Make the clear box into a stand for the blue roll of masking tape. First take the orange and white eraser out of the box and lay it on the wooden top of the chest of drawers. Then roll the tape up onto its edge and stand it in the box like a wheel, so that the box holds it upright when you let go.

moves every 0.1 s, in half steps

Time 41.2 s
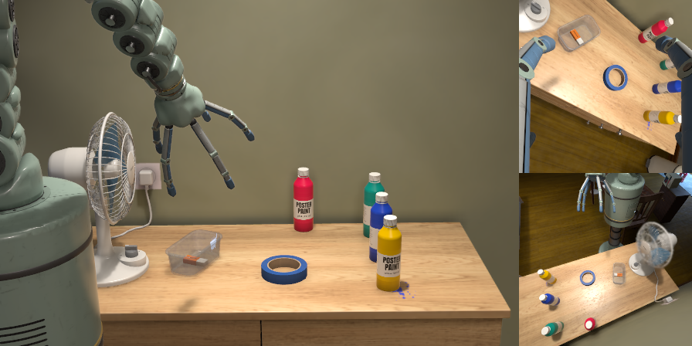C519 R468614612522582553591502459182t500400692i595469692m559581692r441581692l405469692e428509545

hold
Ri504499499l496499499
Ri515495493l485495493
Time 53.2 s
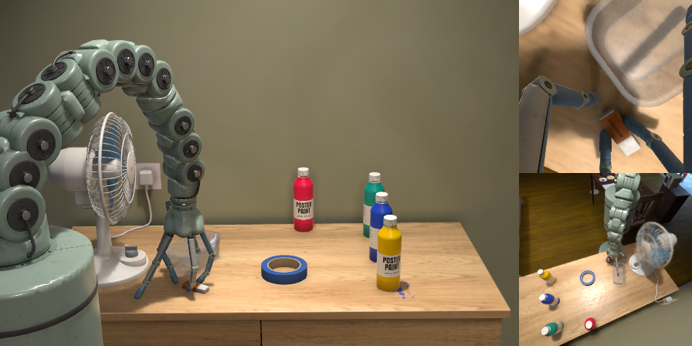C519 R450705651495600503588506453043t500474691i628459675m517524691r484522691l373459675e439579632

Rt500488501i512496490m504506500r494508501l493498494
Ri512496489
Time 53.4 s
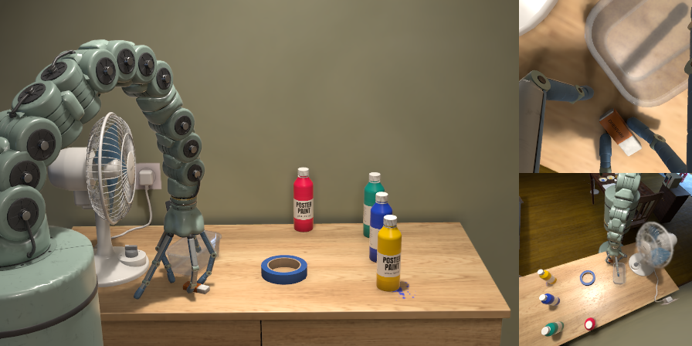C519 R450705651495600503588506453057t500465692i634456669m521528691r480528692l371458674e439579632

Ri505498495r498503500
Rt500499500i502499498l495498495
Rl495498495
hold
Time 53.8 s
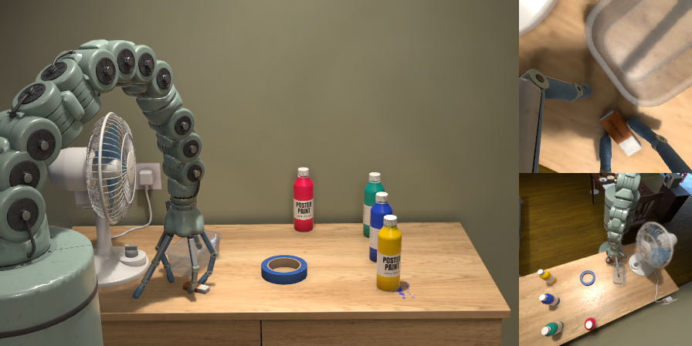C519 R450705651495600503588506453060t500464692i638455665m521529691r479529691l369457672e439579632

R500498500l491497492
R500496500
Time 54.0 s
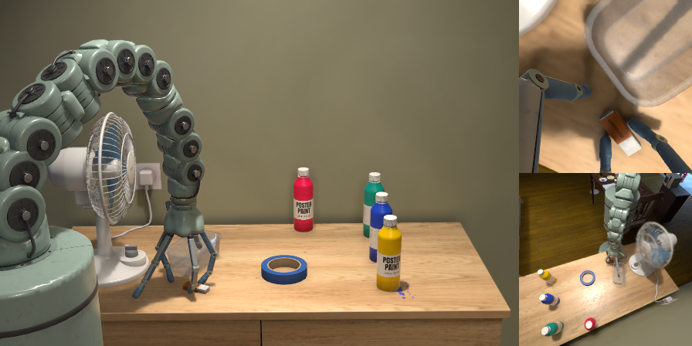C519 R450704651495600503588506453060t500464692i639455665m521529691r479529691l367457671e439578631

R500494500l495498495
R500488500l497499497
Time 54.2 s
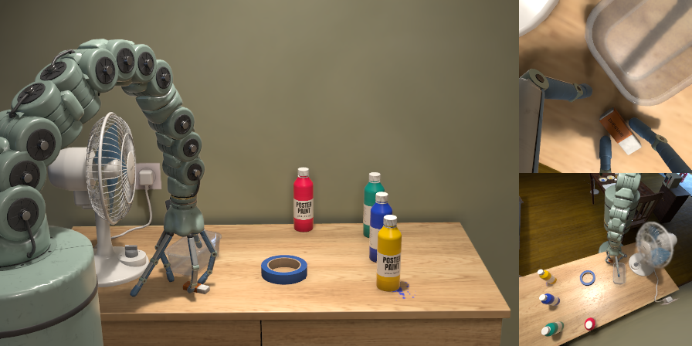C519 R450704651495600503588506453060t500464692i639455665m521529691r479529691l363455667e439578631

R500480500
R501480501
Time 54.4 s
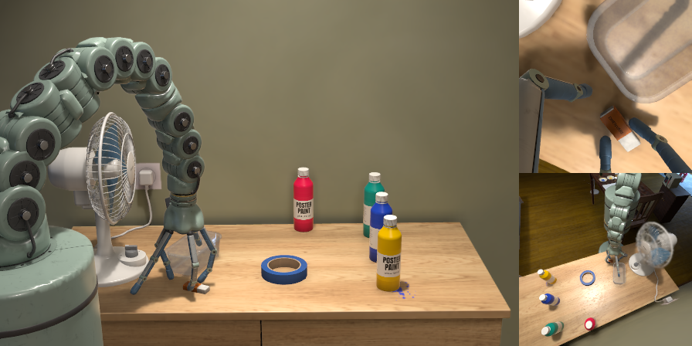C519 R450702651495600503588506453060t500464692i639455665m521529691r479529691l363456667e438576631

hold
hold
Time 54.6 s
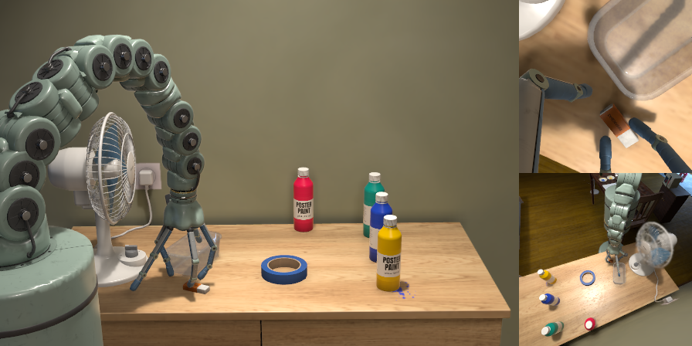C519 R450700651495600503588506453060t500464692i639455665m521529691r479529691l363455667e438575631

hold
R507492498
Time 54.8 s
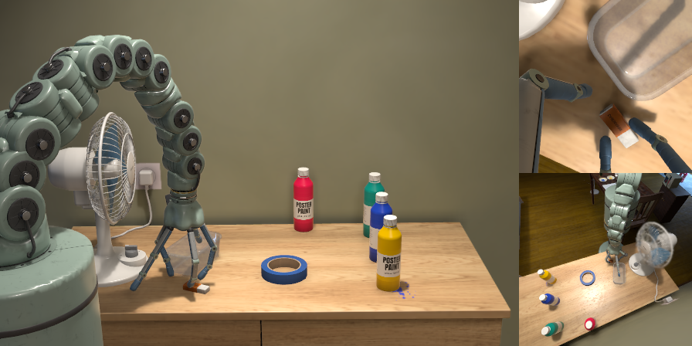C519 R450701651495600503588506453060t500464692i639455665m521529691r479529691l363455667e438575631

R517482497499500499500t500503500m498498500r501498500l499500499
R533470498497500494500t500509500m495493500r505493500
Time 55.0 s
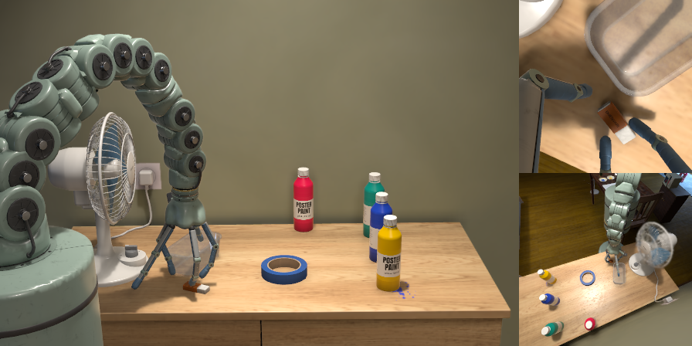C519 R452699651495600503588505453059t500465692i639455665m521529691r479529691l363456667e439574630

R548464502496500490500t500502500m499499500r501499500
R568462507493498485500t500506498i497501503m497495499r503495499l499500499
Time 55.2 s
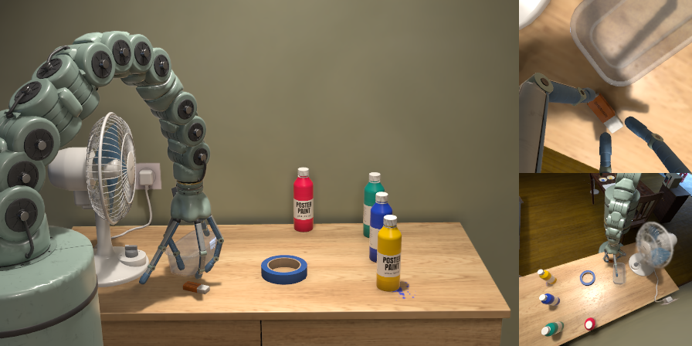C519 R457695651499600502588502453049t500470692i639455665m518525691r482525691l365456668e439572630

R584468514490498479500t500503500i499500500m499498500r501498500l497499497
R592480531487498473500t500504500m497496500r502497500
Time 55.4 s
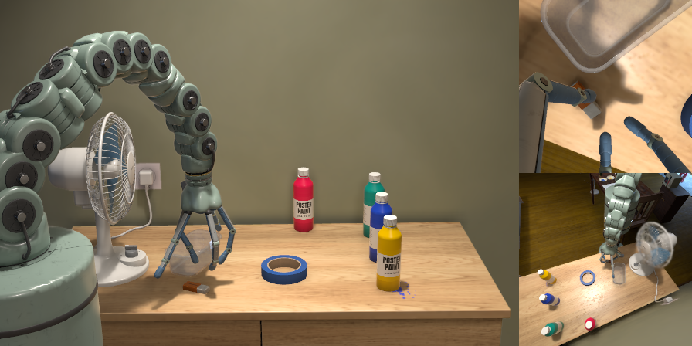C519 R466691653506600498589494454045t500472691i637456667m517523691r483524691l365456669e439571631

R588492538484498473500t500503501i502499498m498497501r502497501
R584502551485500475500t500501500m500499500r500499500
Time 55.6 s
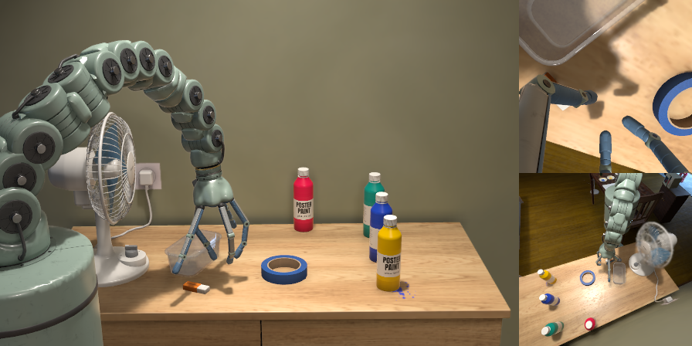C519 R476690656516598492588483455042t500474691i638455665m516522691r484522691l365456668e440576633

R584510557488500478500t500508498i498501503m496495498r504495498l499500499e530570535
R580512555493500482500t500501500i499500501m499499500r501498500l497499497e529570536
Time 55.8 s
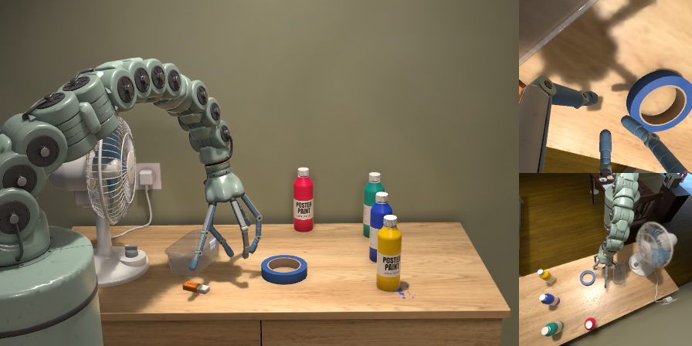C519 R485690662523597488586474456038t500476691i639455665m515521691r485521691l365456669e444584637

R569514547494500486500t500504499i498501502m497497499r502497499l498499498e522572535
R557510536497500489500t500497501i501500499m501501501r499501501l495498495
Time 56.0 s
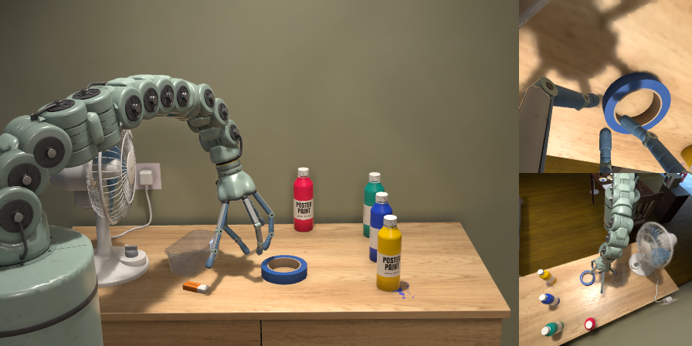C519 R493692667527595485584469456034t500478691i637455667m514519691r486519691l365456669e447592640

R544508529
R524504518t500497501
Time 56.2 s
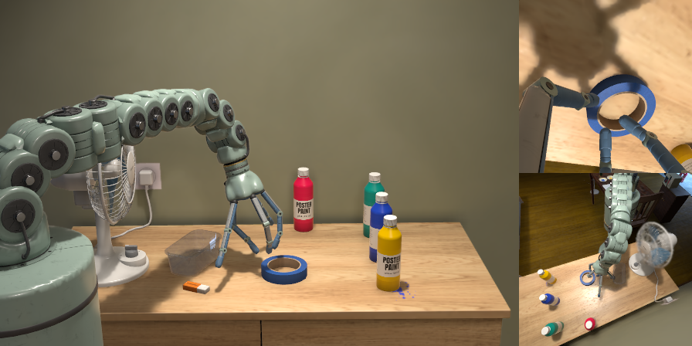C519 R498692670529594484584467456035t500477691i638455666m514519691r486520691l364456668e449599642

R507504504
hold
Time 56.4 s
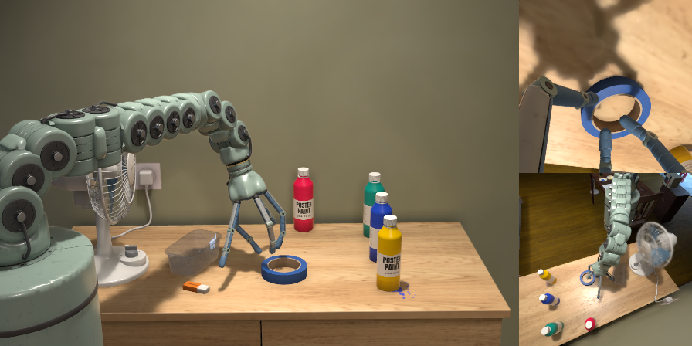C519 R499693671530594484584466457037t500476691i638455666m514520691r485520691l364456668e449601642

hold
hold
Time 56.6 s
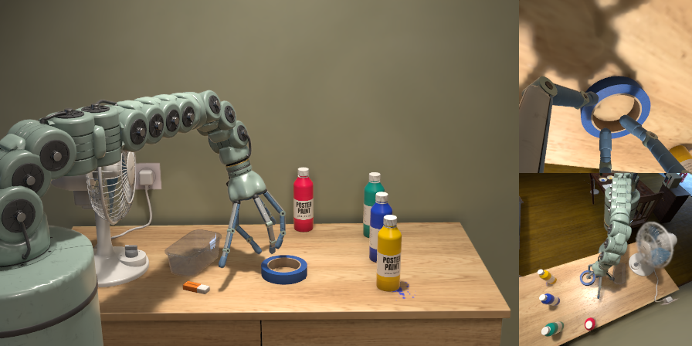C519 R499693671530594485584466457037t500476691i638455666m514520691r485520691l364456668e449600642

hold
R500512500
